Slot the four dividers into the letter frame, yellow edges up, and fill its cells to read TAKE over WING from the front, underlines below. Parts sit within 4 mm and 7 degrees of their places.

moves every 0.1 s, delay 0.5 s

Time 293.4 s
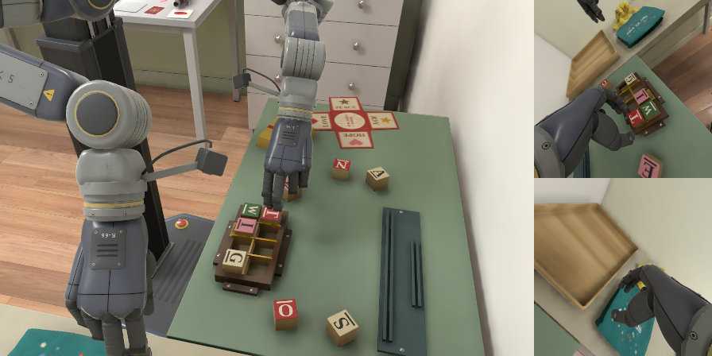C541 R463617318500600500501500400042t515518625i523576626m506575625r490540566l479539559e388545362 L505639401499600501523499597044t515483624i524424625m506424625r490460566l479461559e521593503

L532502535e499501524
L527506530500502500500
L521510524500502500500
L512513515
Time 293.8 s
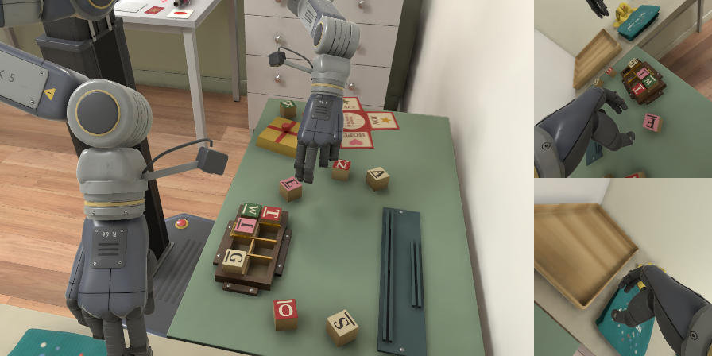C541 R463617318500600500501500400042t515518625i523576626m506575625r490540566l479539559e388545362 L520637417499600500526500596044t515483624i524424625m506424625r490460566l479461559e524594518

L505512507
L501507502
L499502501500501499500
hold
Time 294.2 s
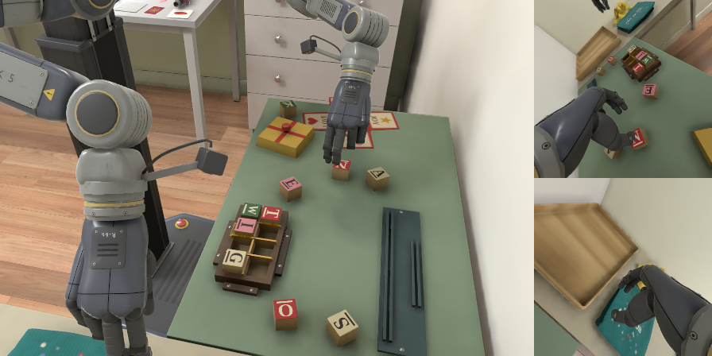C541 R463617318500600500501500400042t515518625i523576626m506575625r490540566l479539559e388545362 L535640432499600499530501595044t515483624i524424625m506424625r490460566l479461559e523596530

L499499501500500500500
L500500501
L500507500
L500514500
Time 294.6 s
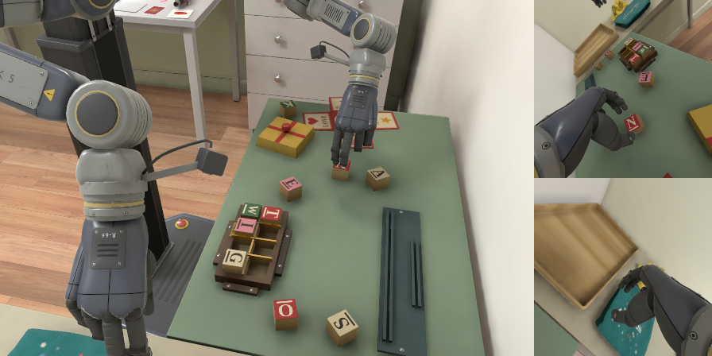C541 R463617318500600500501500400042t515518625i523576626m506575625r490540566l479539559e388545362 L538644435499600500531501595044t515483624i524424625m506424625r490460566l479461559e522597531

L500515500
L500513501
L499507501
hold
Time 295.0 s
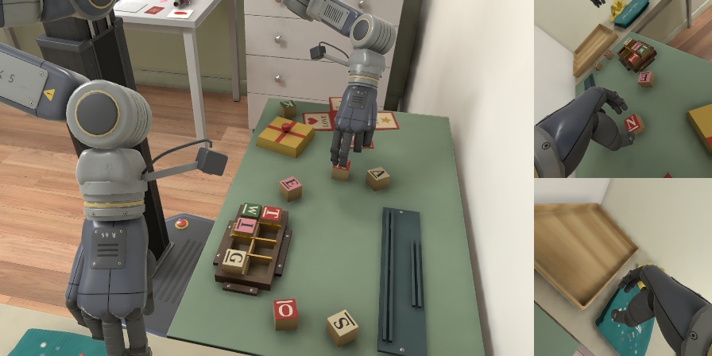C541 R463617318500600500501500400042t515518625i523576626m506575625r490540566l479539559e388545362 L538644435500600500531500595044t515483624i524424625m506424625r490460566l479461559e522597531

hold
Lt500496500i500504500m500505499
Lt500495500m500505499
Li500504500m500505500
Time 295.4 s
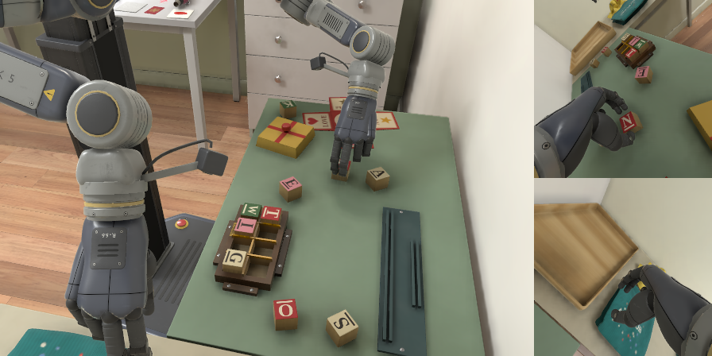C541 R463617318500600500501500400042t515518625i523576626m506575625r490540566l479539559e388545362 L538650434500600500531500595044t515483624i524424625m506424625r490460566l479461559e521600530

Lt500496500i500504500m500504500
Li500504500m500504500
Lt500497500i500504500m500504500
Lt500501500i500504500m500499500
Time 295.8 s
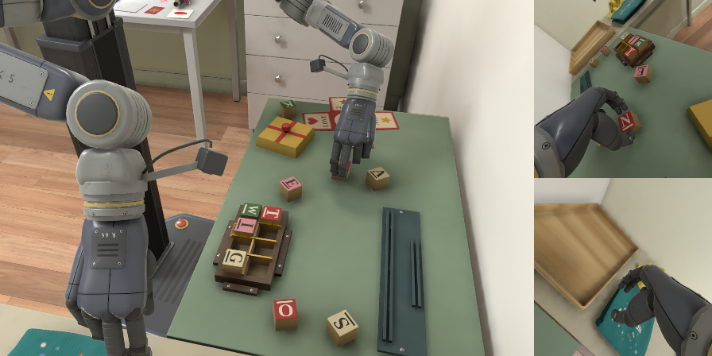C541 R463617318500600500501500400042t515518625i523576626m506575625r490540566l479539559e388545362 L538651434500600500531500595038t515480624i524426625m506427625r490460566l479461559e520600530

Lt500499500i499500500m500501500
Lt500494499i500501500m500502499r500500499l500499499
Lr500500497l501499498
Li500502499m500503499l501500497
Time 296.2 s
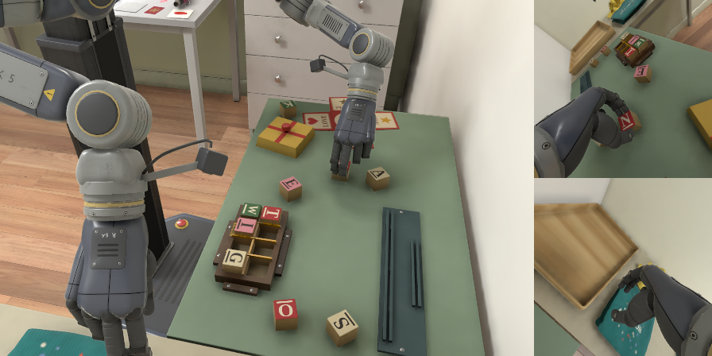C541 R463617318500600500501500400042t515518625i523576626m506575625r490540566l479539559e388545362 L538651434500600500531500595032t515478624i524430625m506431625r490460566l479461559e520600530

L499493501i500503499r500500497l501500497
L499486501r500500497e505493502
L500478501500497500500l500499498e507490503
L498472500500494500500e507490504
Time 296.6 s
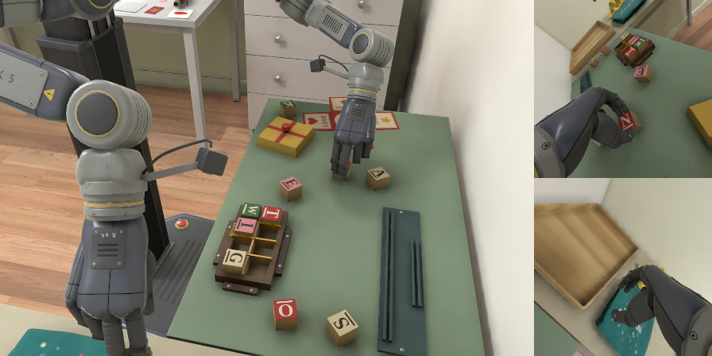C541 R463617318500600500501500400042t515518625i523576626m506575625r490540566l479539559e388545362 L538651434500600500531500595031t515477624i524431625m506431625r490460565l479461558e520600530

L494471496500489501500t500494499r500499498l500499499
L490473492500484501500
L486478486500482501500
L482485482500482501500
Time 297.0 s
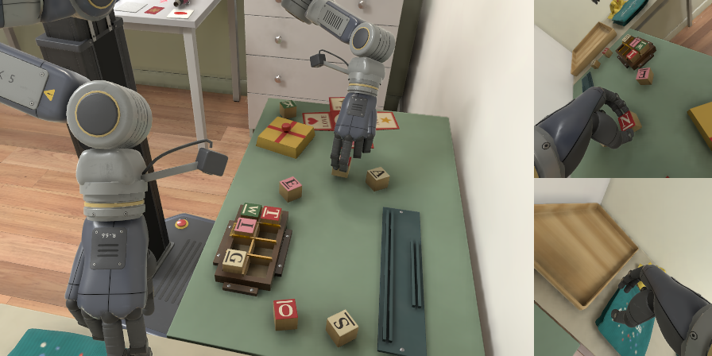C541 R463617318500600500501500400042t515518625i523576626m506575625r490540566l479539559e388545362 L538647434500600500531500595031t515477624i524431625m506431625r490460561l479461555e521599530

L479491480500482501500
L479495479500482502500
L479498479500482502500
L478499479499481501500e499501478
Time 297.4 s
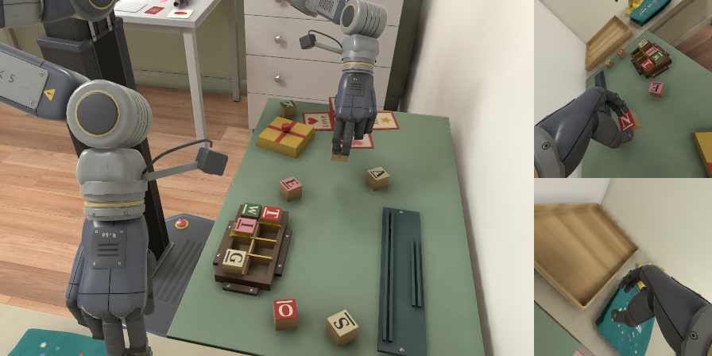C541 R463617318500600500501500400042t515518625i523576626m506575625r490540566l479539559e388545362 L535635431499600500512500599031t515477624i524431625m506431625r490459559l479460554e524595532

L478499479499481501500
L478499479499482501500
L478500479499482501500
L478500478500482501500
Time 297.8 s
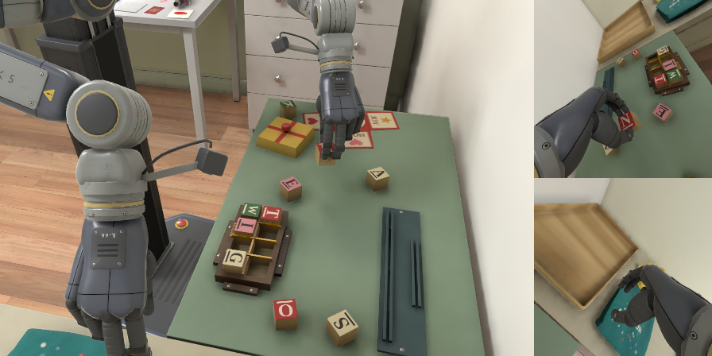C541 R463617318500600500501500400042t515518625i523576626m506575625r490540566l479539559e388545362 L525631421497600500481500598031t515477624i524431625m506431625r490459559l479459554e524595524

L479499478500482501500
L479499479499482501500t501494499r500499499l500500499
L479499480499481501500e488496465
L478499479499481500500e486493463
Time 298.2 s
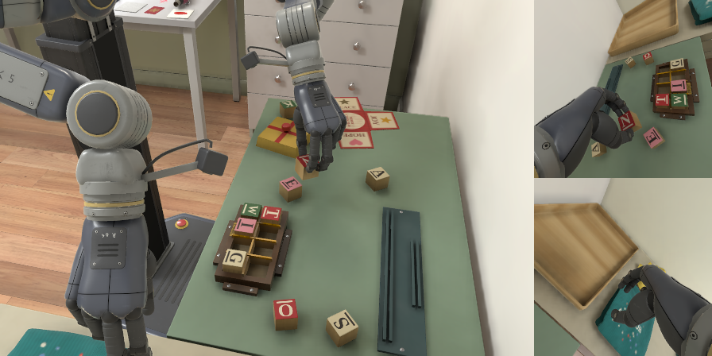C541 R463617318500600500501500400042t515518625i523576626m506575625r490540566l479539559e388545362 L516631412496600498458500591031t515477624i524431625m506431625r490459559l479459554e523596515

L478499478498482500500e482493463
L478500479499482501500
L478500480499482501500
L478500479499482500500
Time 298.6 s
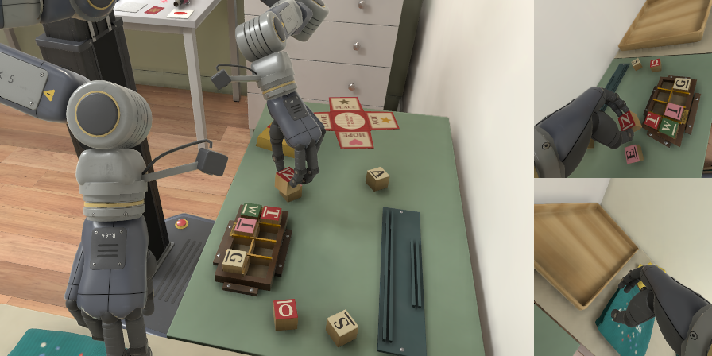C541 R463617318500600500501500400042t515518625i523576626m506575625r490540566l479539559e388545362 L507632402495600496435500576031t515477624i524431625m506431625r490459559l479459553e518596500

L479503479499482500500
L480506481498483500500
L483510485498485500500
L488513490499487500500
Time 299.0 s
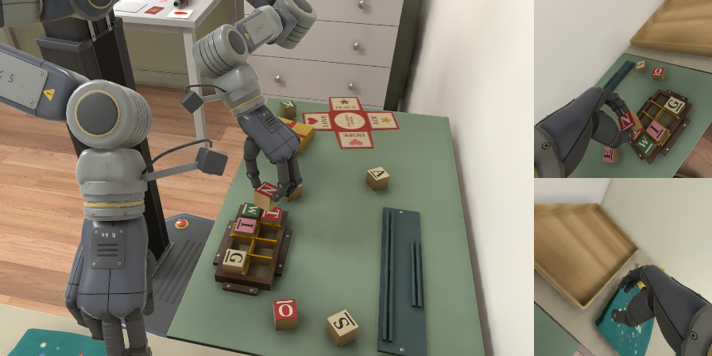C541 R463617318500600500501500400042t515518625i523576626m506575625r490540566l479539559e388544362 L496632391495600493414500552031t515477624i524431625m506431625r490458558l478460553e507593481

L494514495499492500500
L497513499
L499508501
L500502501500500500500
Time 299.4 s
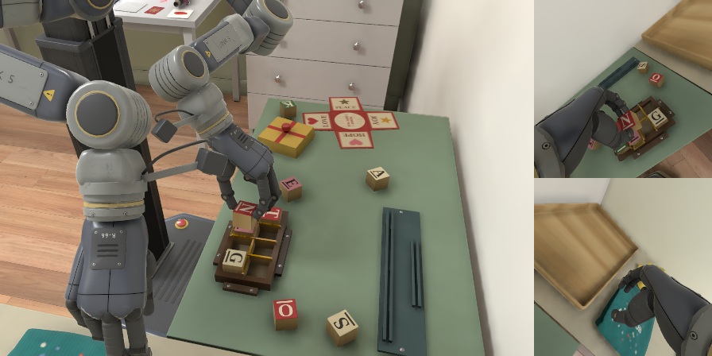C541 R463617318500600500501500400042t515518625i523576626m506575625r490540566l479539559e388544362 L488635382497599490404500528031t515477624i524431625m506431625r490458558l478460553e494590468

hold
hold
hold
hold
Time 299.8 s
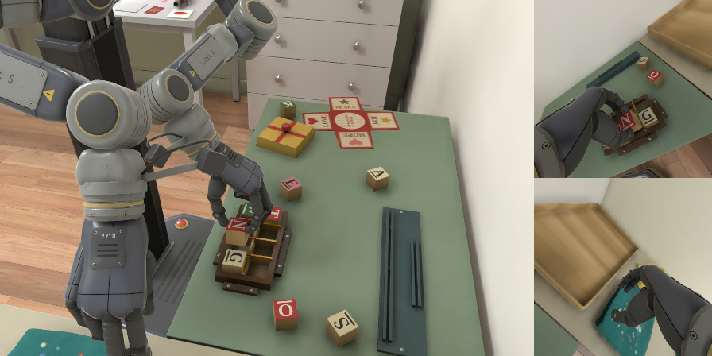C541 R463617318500600500501500400042t515518625i523576626m506575625r490540566l479539559e388544362 L486640381498599490402500521031t515477624i524431625m506431625r490458558l478460553e489590466

hold
L499498502
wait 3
L500506502498501500500
L500511503497502500500
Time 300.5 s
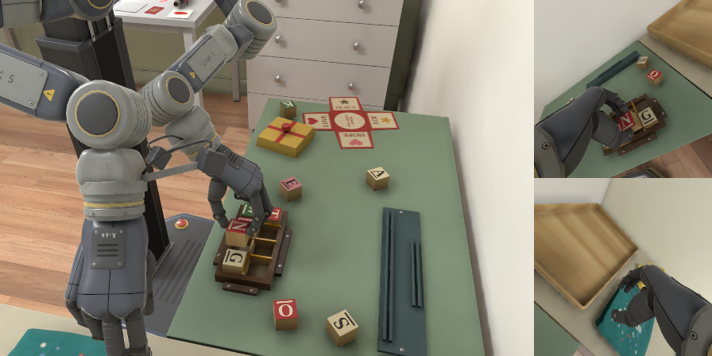C541 R463617318500600500501500400042t515518625i523576626m506575625r490540566l479539559e388544362 L486640381498599490402500521031t515477624i524431625m506431625r490458558l478460553e489590466

L500510504
L500505503e502500501
L501502503
L502500503
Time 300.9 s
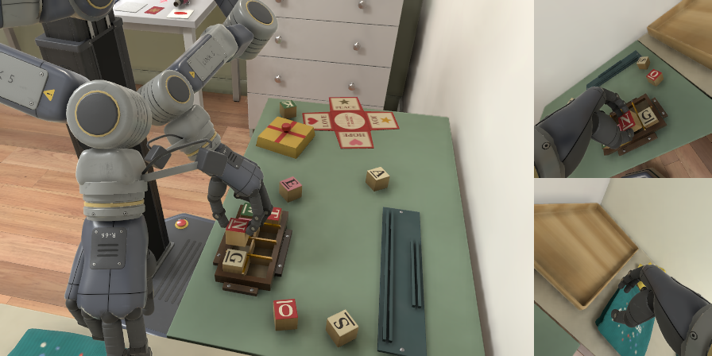C541 R463617318500600500501500400042t515518625i523576626m506575625r490540566l479539559e388544362 L486641381498599489402500522031t515477624i524431625m506431625r490458558l478460553e490591466

L502501502502500500500
L501503500504500499500
L499504498505500499500
L499504498506500499500
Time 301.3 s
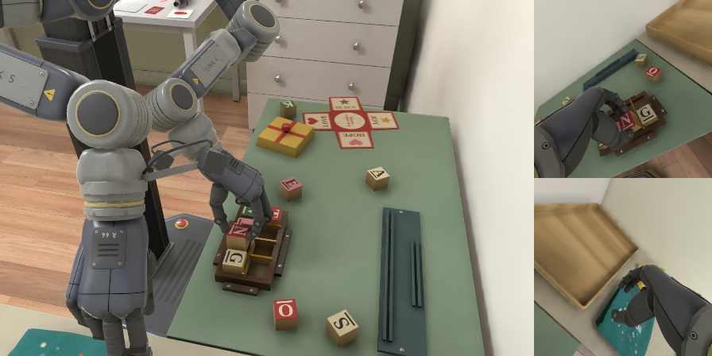C541 R463617318500600500501500400042t515518625i523576626m506575625r490540566l479539559e388545362 L487644381498599487403501523031t515477624i524431625m506431625r490458558l478460553e491593468

L498505498506500498500
L498505498506500498500
L498505500
L499505501t501496500i499502500m500502500
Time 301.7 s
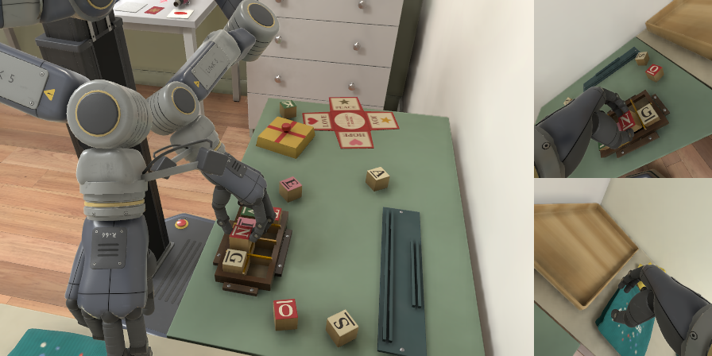C541 R463617318500600500501500400042t515518625i523576626m506575625r490540566l479539559e388545362 L487646381498600491403500523031t515477624i524431625m506431625r490458558l478460553e490592467

L500503502500500500500t500499500i500501500m500501500
Lt500501500i500499500m500499500
Lt500502500i500498500m500498500
Lt500503500i500496500m500496500
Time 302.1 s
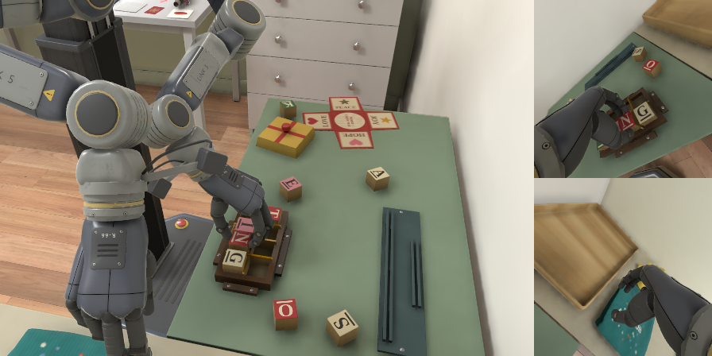C541 R463617318500600500501500400042t515518625i523576626m506575625r490540566l479539559e388545362 L487648380501600500403500523031t515477624i524431625m506431625r490458558l478460553e483589462

Lt500503500i500496500m500496500
Lm500496500r500500502l500500502
Li500498500r500502503l500501504
Lr500503504
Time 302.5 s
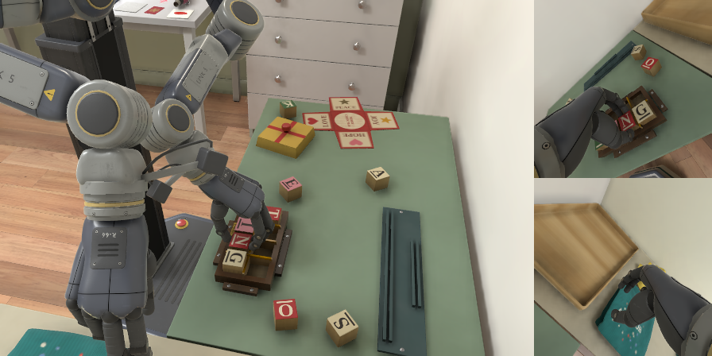C541 R463617318500600500501500400042t515518625i523576626m506575625r490540566l479539559e388545362 L487649380500600501403500523033t516478624i524430625m506430625r490458558l478460553e483589462

Lr500502503l501501504
hold
Lr500500502l500500502
Ll500500501
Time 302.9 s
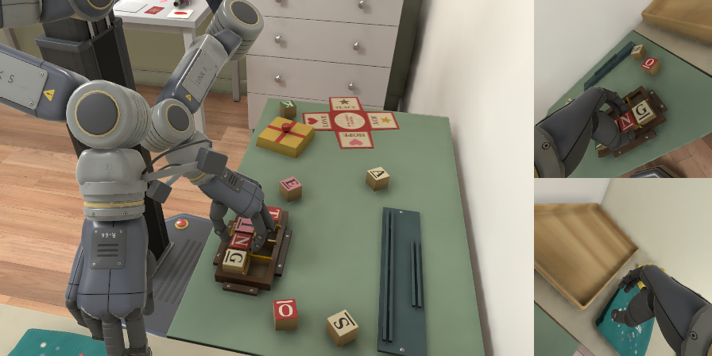C541 R463617318500600500501500400042t515518625i523576626m506575625r490540566l479539559e388545362 L487649380501600501403500523040t515481624i524426625m506426625r490458560l478460554e483589462

hold
Lr500499501
L499498501
L499493501
L500488502500501500500t500502500i500498500m500499500r499499501
L502481504500504500500
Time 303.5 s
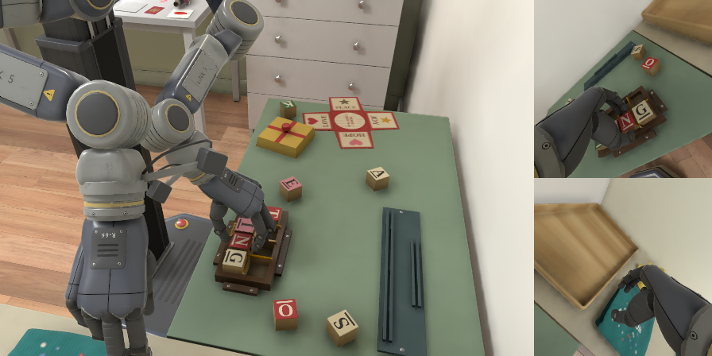C541 R463617318500600500501500400042t515518625i523576626m506575625r490540566l479539559e388545362 L487649380501600501403500523041t515481624i524425625m506425625r491461564l479461559e483589462

L504477508500507500500i500499500m500499500r500500501
L509479517500511500500
L514485526500514500500e538509528
L516491531500516500500e539511535
L517496532500517501500e535513539
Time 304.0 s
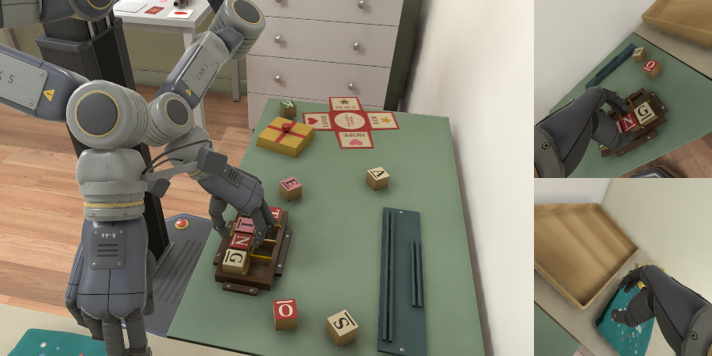C541 R463617318500600500501500400042t515518625i523576626m506575625r490540566l479539559e388545362 L487646381500600501403500524043t515482624i524424625m506425625r490460566l479461559e484589462

L517498532500517501500e530513541
L517499533500517500500e526512543
L516500533500517500500e522510544
L517500532500517500500e518508545
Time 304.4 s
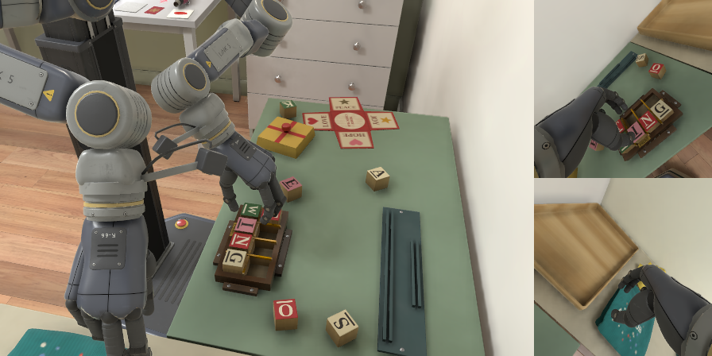C541 R463617318500600500501500400042t515518625i523576626m506575625r490540566l479539559e388545362 L493638390501600500410501544044t515483624i524424625m506424625r490460566l479461559e501592474

L517501532500516500500e515507545
L516504531500516501500e511506544
L513508525500514501500
L510510519500511500500
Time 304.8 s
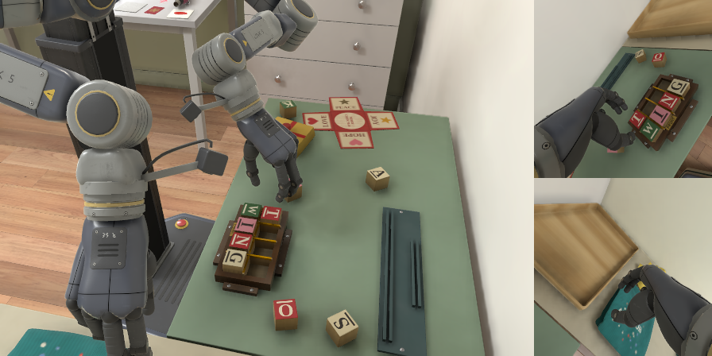C541 R463617318500600500501500400042t515518625i523576626m506575625r490540566l479539559e388545362 L500637402500600500423501564044t515483624i524424625m506424625r490460566l479461559e511597489

L506511512500508500500
L502510505500504500500
L500506502
L500501501500500500500
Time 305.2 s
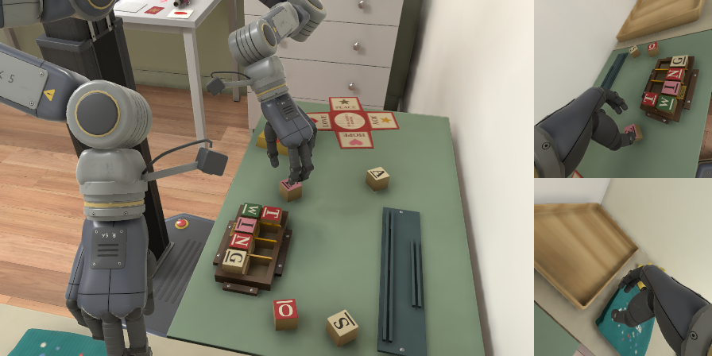C541 R463617318500600500501500400042t515518625i523576626m506575625r490540566l479539559e388545362 L508639416500600499443500582044t515483624i524424625m506424625r490460566l479461559e518601513

hold
hold
L500508501
L500516501
